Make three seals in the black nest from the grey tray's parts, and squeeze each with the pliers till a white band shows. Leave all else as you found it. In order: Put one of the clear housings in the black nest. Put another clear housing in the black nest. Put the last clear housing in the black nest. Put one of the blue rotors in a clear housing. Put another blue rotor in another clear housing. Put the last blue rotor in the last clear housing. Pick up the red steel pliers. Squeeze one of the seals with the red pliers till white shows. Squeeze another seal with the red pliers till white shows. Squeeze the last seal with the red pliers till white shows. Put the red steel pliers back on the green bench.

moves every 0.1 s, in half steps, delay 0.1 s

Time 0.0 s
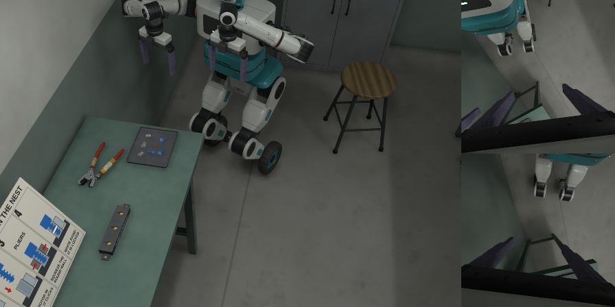C548 R433817651500600500584500445128e401783711 L504802624500600500584500445128e571769622

hold
R500496500 L500496500
R500484500e500484500 L500484500e500484500
R500470500e500468500 L500470500e500468500
R500458500e500458500 L500458500e500458500
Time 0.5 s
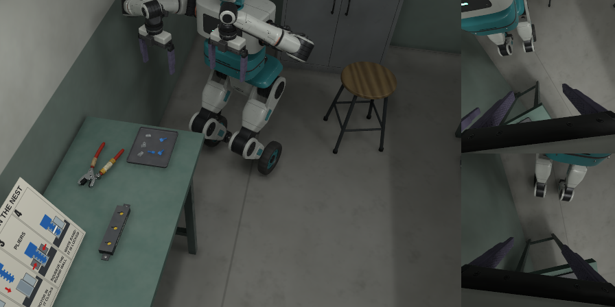C548 R433814651500600500584500445128e401781711 L504800624500600500584500445128e571768622

R500448500e502454498 L500448500e498454502
R500448500e502454498 L500448500e498454502
R500454500e502456500 L500454502e500458500
R500460500e500458500 L500460500e500460500
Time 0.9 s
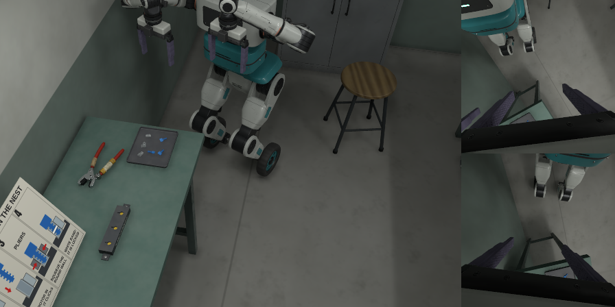C548 R433803652500600500584500445128e402771711 L504789624500600500584500445128e570758622

R500462500e500460500 L500462500e500460500
R500462500e500462500 L500462500e500460500
R500462500e500462500 L500460500e500460500
R500462500e500462500 L500462500e500460500
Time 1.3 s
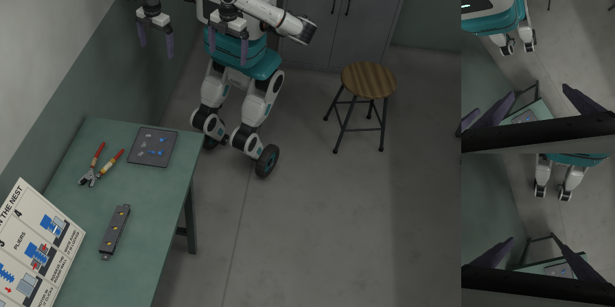C548 R433795651500600500584500445128e402762711 L504780624500600500584500445128e570749622

R500464500e500462500 L500464500e500462500
R500470500e498466502 L500470500e502466498
R500484500e496476501 L500482500e505476497
R500496500
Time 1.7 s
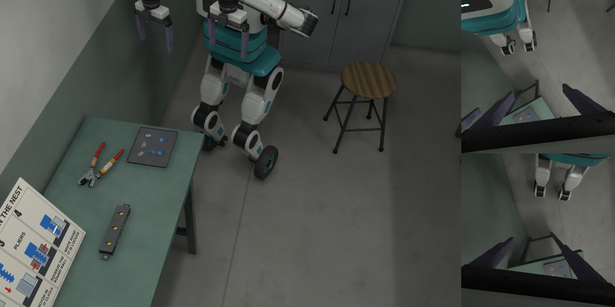C548 R433787651500600500584500445128e402754711 L504773624500600500584500445128e570741622

L500502498
hold
L500498500
hold
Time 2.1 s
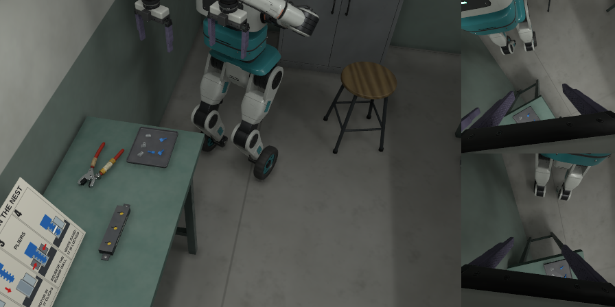C548 R433788651500600500584500445128e401753711 L504773624500600500584500445128e571740622

B500500502
B501500509
B501500518
B502500528
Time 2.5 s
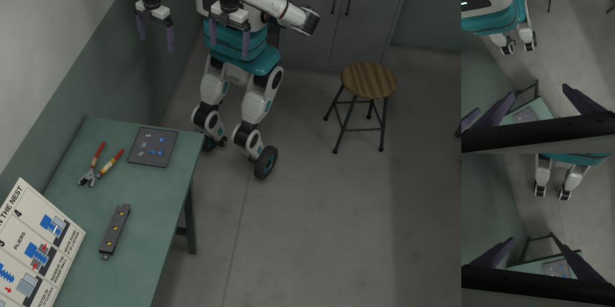C548 R434787650500600500585500447128e401753710 L506773623500600500585500447128e572740622

R502500498 L502500500 B503500536
B503500544
L502500498 B503500551
B504500558
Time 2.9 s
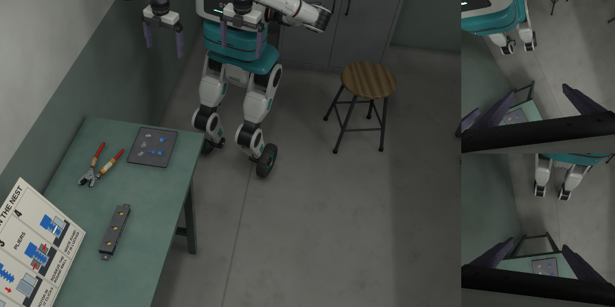C548 R444788639500600500590500457128e404753697 L518773622500600500590500457128e583740628

B505500564
B505501570
R502500498 B505501574
B506500577
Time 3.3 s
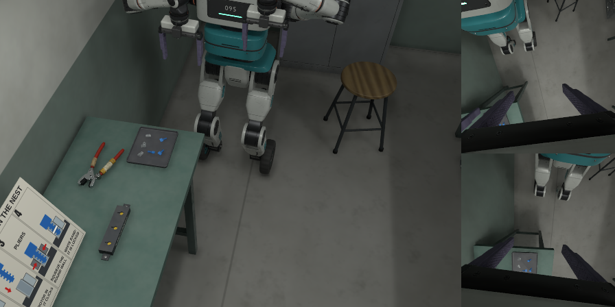C548 R464788625500600500597500476128e412753674 L540773622500600500597500476128e601740640

B506500579
B506500580
B505501580
L502500502 B505501580
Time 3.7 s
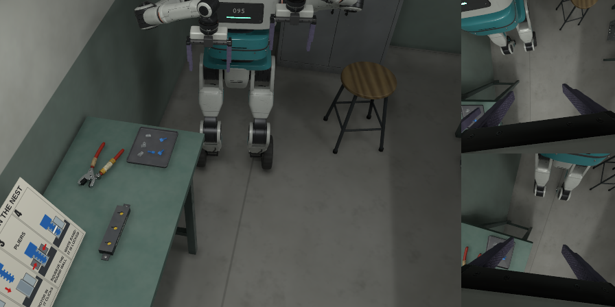C548 R491788612500600500600500500128e429753648 L565773629500600500600500501128e620740661

B506501578
B506500575
B505500571
B504500566
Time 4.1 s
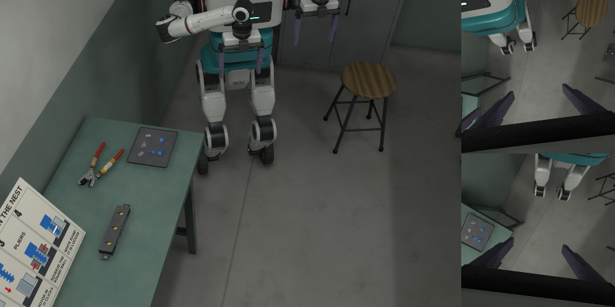C548 R519788607500600500597500524128e451753627 L587773641500600500597500524128e633740685

R500498502 B504500560
B504500554
R498500500 L498500498 B504500547
R498500500 B503500539
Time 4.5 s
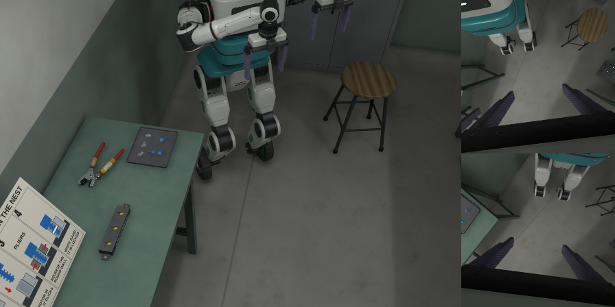C548 R540787608500600500591500541128e471753615 L602773653500600500591500541128e639740706

B502500531
R498500500 B501500522
B501500513
R498500498 L498500498
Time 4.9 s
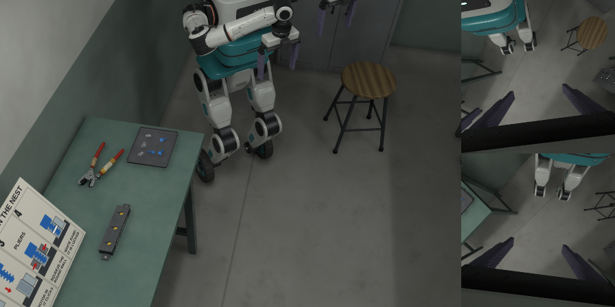C548 R550787610500600500588500548128e482753610 L608773660500600500587500549128e641740717

R498500498 B505500500
B512500499
B520500499
B527500499
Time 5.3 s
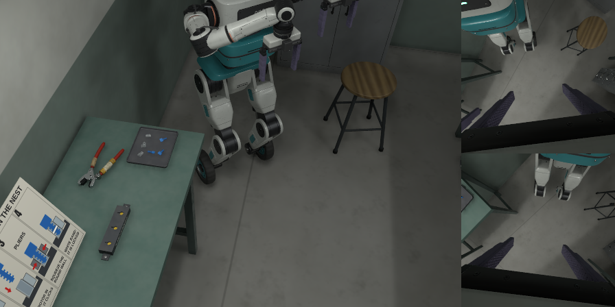C548 R551787607500600500587500549128e484753607 L609773657500600500587500549128e642740716

B533500498
B539500498
B546500498
B552500498
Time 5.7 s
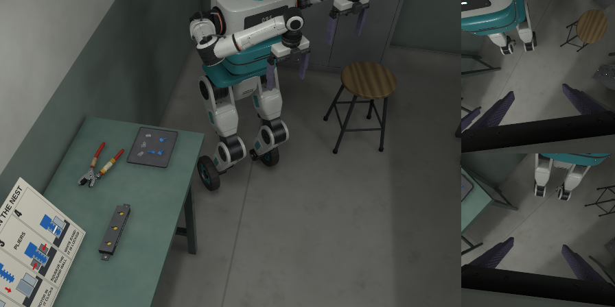C548 R558787593500600500588500548128e490753595 L616773643500600500588500548128e648740703

B556500498
B560500498
B564500497
B567500497
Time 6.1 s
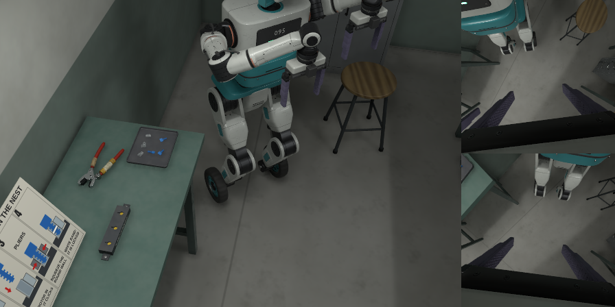C548 R570787570500600500588500547128e501753574 L628773620500600500588500548128e660740681

B569500497
B570500497
B570500497
B570500497
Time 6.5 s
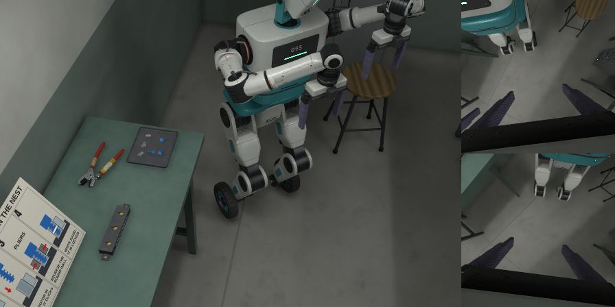C548 R583787543500600500588500547128e514753548 L642773592500600500588500547128e674740653

B570499497
B569499497
B566500497
B562500497
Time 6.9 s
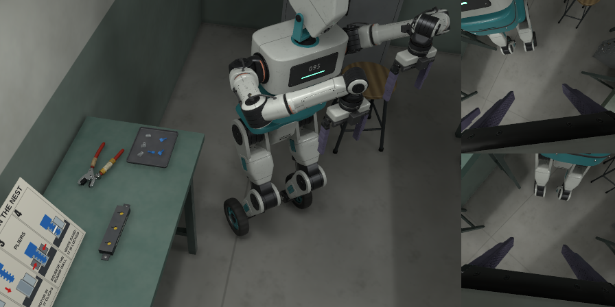C548 R596787515500600500589500546128e527753521 L655773563500600500589500546128e688740624

B559500497
B554500498
B549500498
B544500498
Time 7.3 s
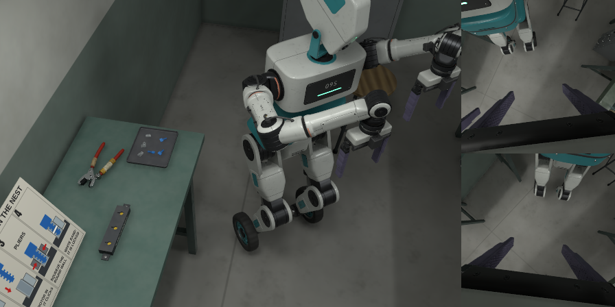C548 R607788493500600500589500545128e538753498 L666773540500600500589500545128e700740600

B538500498
B531500499
B524500499
B516500499
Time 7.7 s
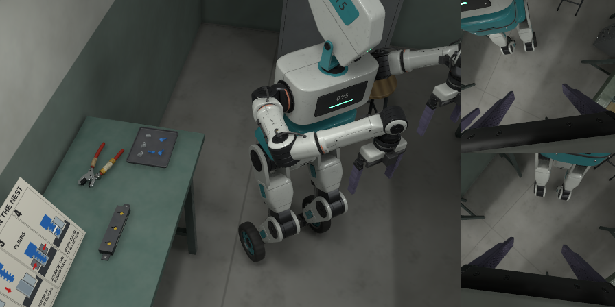C548 R613787478500600500589500545128e545753482 L673773526500600500589500545128e708740584

B509500500
B503500499
B502500495
B504500489
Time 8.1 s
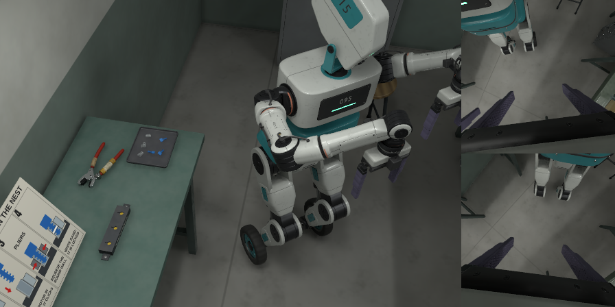C548 R614787475500600500590500544128e547753478 L674773523500600500590500545128e710740579

B507500483
B510500477
R498500500 B513500471
L498500498 B515499464
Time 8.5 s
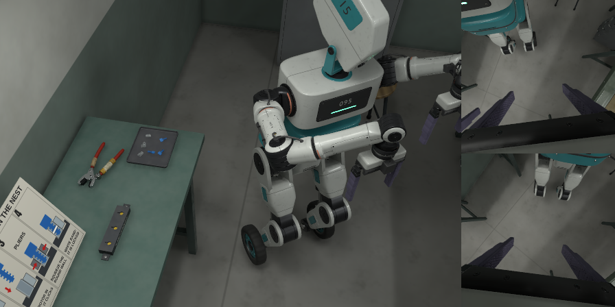C548 R609787471500600500592500539128e543753478 L672773515500600500592500539128e710740571

L498500498 B517499459
B519499454
B521499448
B523499443
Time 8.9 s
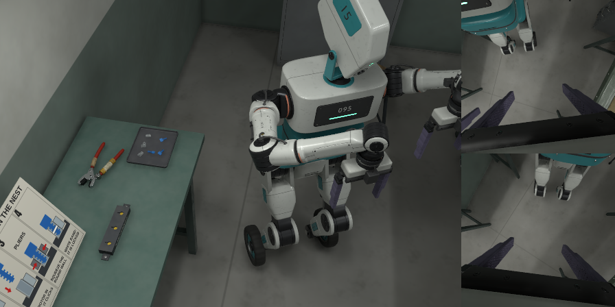C548 R596787462500600500596500527128e532753477 L664773497500600500596500527128e710740549

B524499439
R498500500 B526498435
L498500500 B528498431
B529498427
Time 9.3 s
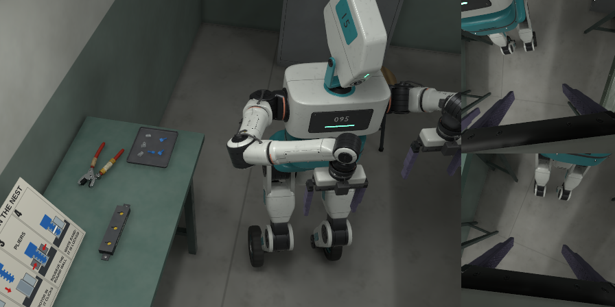C548 R575787452500600500600500508128e516753480 L648773474500600500600500508128e704740517

B530498424
B531498422
B532498420
B533497418
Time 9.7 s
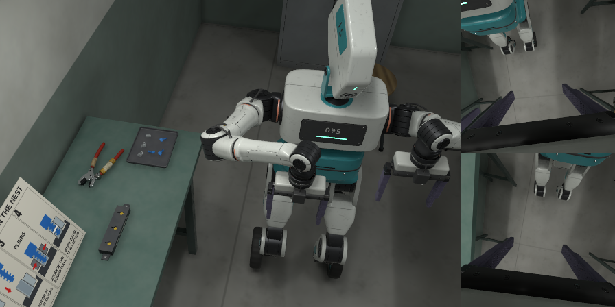C548 R548787446500600500599500484128e497753486 L624773450500600500599500484128e688740480

B534497417
B534498416
B534498416
R500500502 B534497416
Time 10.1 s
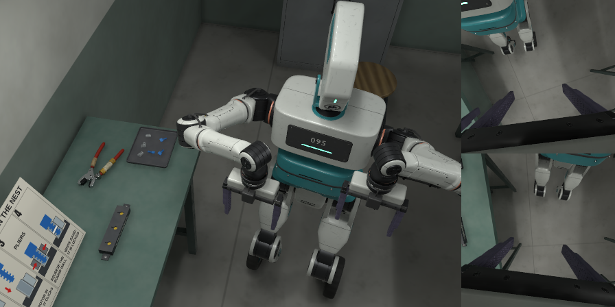C548 R517787447500600500591500460128e478753498 L592773431500600500592500460128e662740443

B533497417
B533497418
B532498420
B531498422
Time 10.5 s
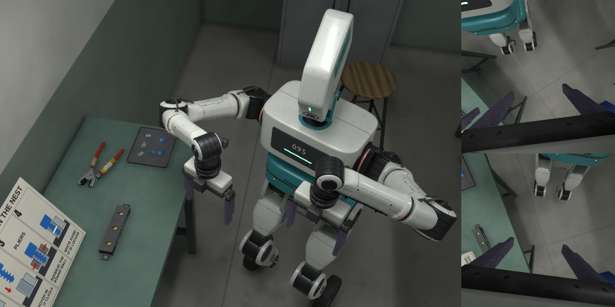C548 R488787455500600500578500438128e463753515 L556773421500600500578500438128e627740415

B530498424
B529498427
R500500500 B528498431
B526498435
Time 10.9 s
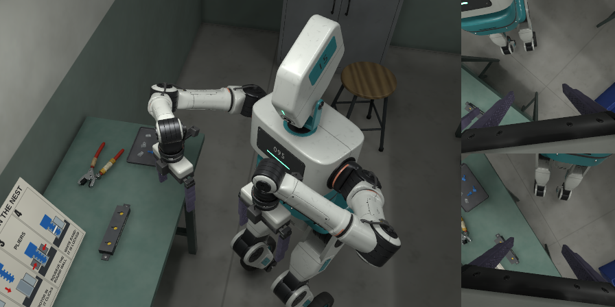C548 R465787469500600500562500422128e454753533 L523773420500600500562500422128e590740398

B525499439
B523499444
B521499449
B518499454
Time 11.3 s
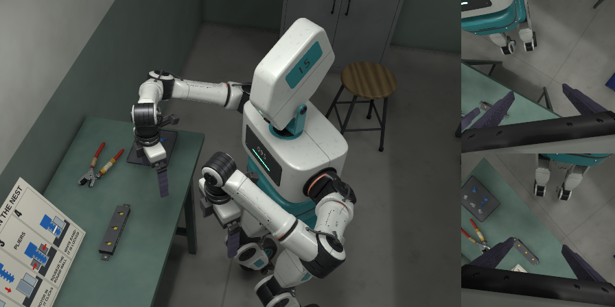C548 R448787483500600500547500412128e450753549 L497773424500600500547500412128e558740390

B516500459
L502500498 B514500465
R500500498 B512500470
R500500498 B510500476
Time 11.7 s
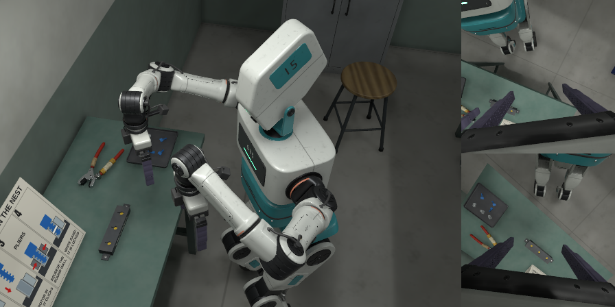C548 R439787494500600500536500407128e448753560 L481773430500600500536500407128e535740389

B507500483
R500500498 B504500490
L502498498
hold
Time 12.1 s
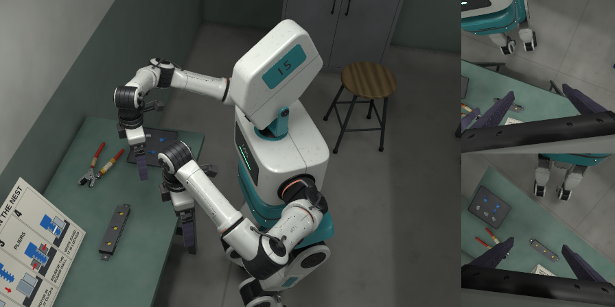C548 R436787498500600500532500405128e448753564 L474773432500600500532500405128e526740389

hold
hold
hold
B502500496
B508500483
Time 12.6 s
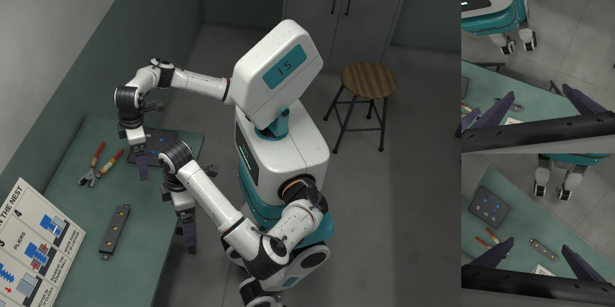C548 R436787498500600500532500405128e448753564 L475773432500600500532500405128e526740389

B516500467
R495502503 B520499459
B518499464
B510500480
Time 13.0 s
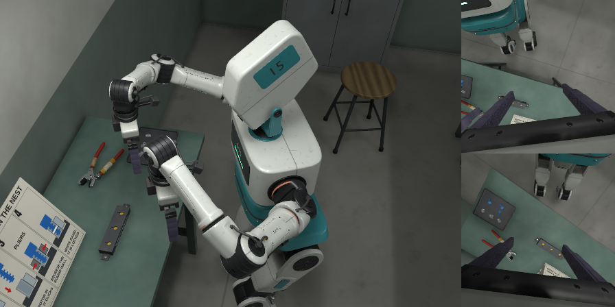C548 R430787506500600500524500403128e448753571 L463773437500600500524500403128e511740390

hold
R505498495
hold
hold
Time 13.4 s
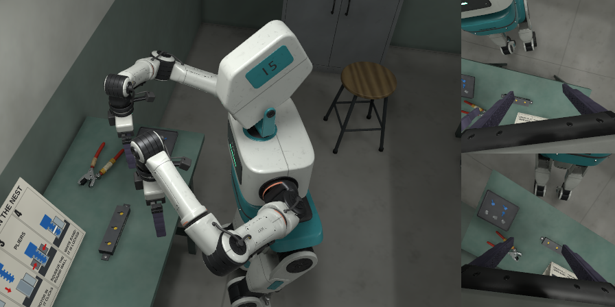C548 R428787509500600500520500402128e448753574 L458773439500600500520500402128e504740391

hold
hold
R499510514500510500460e504496521 L498506512504486501460e506494501
R497524534500524500460e511492545 L491514525508470502460e506492501
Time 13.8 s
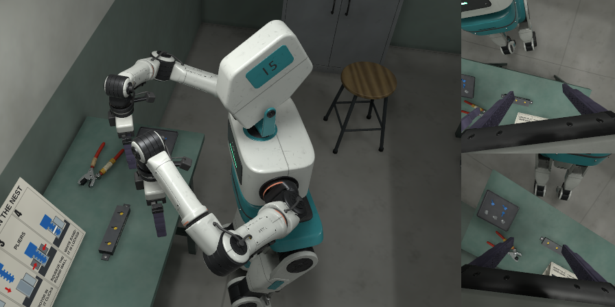C548 R428787509500600500520500402128e448753574 L458773440500600500521500402128e504740391

R498536553500536500460e520486565 L488520538510454502460
R500546563500544500500e529480577 L486526548514442501500
R499552575500550500500e536482585 L485530554518432500460
R498554581498556500500e534502582 L482534558521426498460
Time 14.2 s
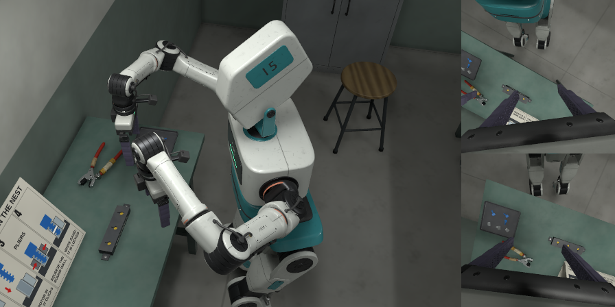C548 R427795520500600500495500400128e452750587 L456777447498600507551507414092e504739391

R497556585498558498500e531524580 L484534560522426494460
R497558587500556498460e532530574 L483534562522426492460
R497558585502556500460 L482534562522426490467
R500558584502556500460 L482534560525428489500
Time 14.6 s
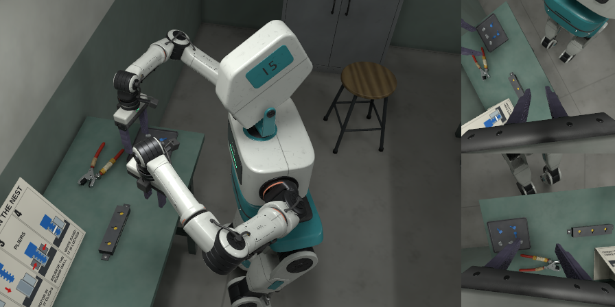C548 R427808538500600499454500411085e459753605 L452785460494598520589514457030e503739392

R500560584500556500463 L484534558526428485500
R499560586500558500500 L486534558526428483500
R497556585500558500500 L486536558526430481500e495500505
R497556585500556498500 L484536558527430479500
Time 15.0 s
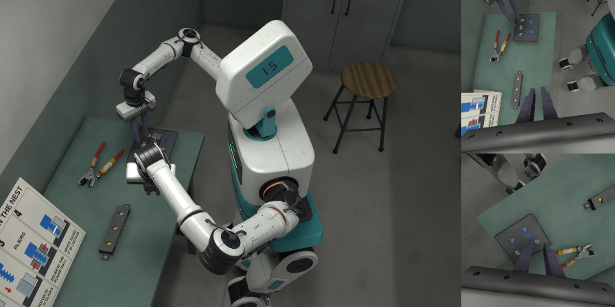C548 R427821557500600499420499440028e469761619 L449792473490594533599506512016e501741393

R498556581500554500500 L482534560527430477500
R501556578502552500500 L482536560528432473500
R500552563502542500500 L484536558528434471500
R499548545500530500500 L482534558531436469500e485500515
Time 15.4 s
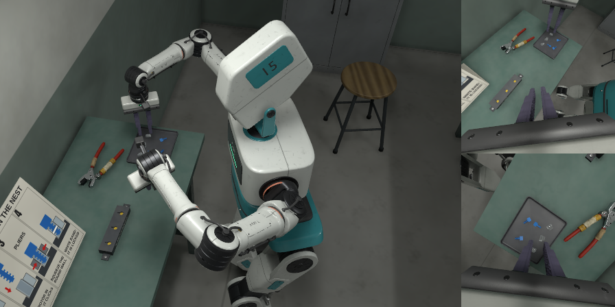C548 R426833575500600499403500478028e479769628 L445800487486588545579482559016e498741395

R499538524500516500500 L482534558531436467500
R498528508502506500500 L484534560529438465500
R498520502 L484536558530440463500
R498512500 L483536554530442463500
